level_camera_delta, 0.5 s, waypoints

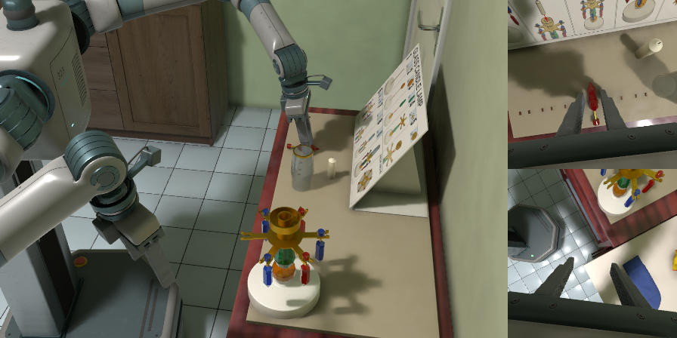R -191 743 664, 14 98 15, 69 1 -72, 75. L 127 957 1285, 20 98 -4, -19 0 -98, 32. Camera 988, -1 63 78, 100 2 0

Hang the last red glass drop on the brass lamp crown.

R500500500 L500500500500500500496
